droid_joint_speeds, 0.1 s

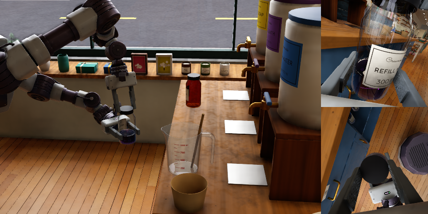R joints 116 9 -130 93 -74 23 84, 516 -186 97, -7 -33 -94, -98 18 1, 53. L joints 47 5 -67 52 -35 42 -154, 514 -203 -3, -8 -100 0, -100 8 0, 67. Torso joints 729. Camera -244 -1384 719, 56 73 -40, 79 -62 -2

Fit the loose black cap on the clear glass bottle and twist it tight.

[-0.14, 0.00, 0.03, -0.45, -0.18, 0.37, 0.58, 0.58, 0.00, 0.00, 0.00, 0.00, 0.00, 0.00, 0.00, 0.44, 0.002]
